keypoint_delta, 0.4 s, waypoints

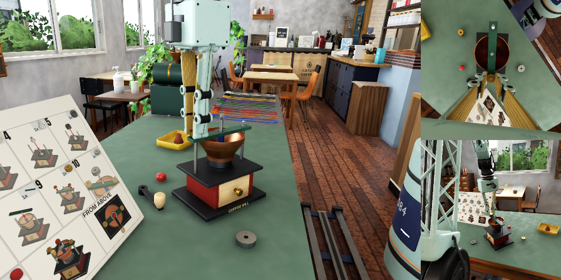R -27 179 595, 0 100 0, 53 0 -85, 25. Camera 380, 1 34 94, 100 -2 0

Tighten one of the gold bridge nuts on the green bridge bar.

R500500500489500517511500483
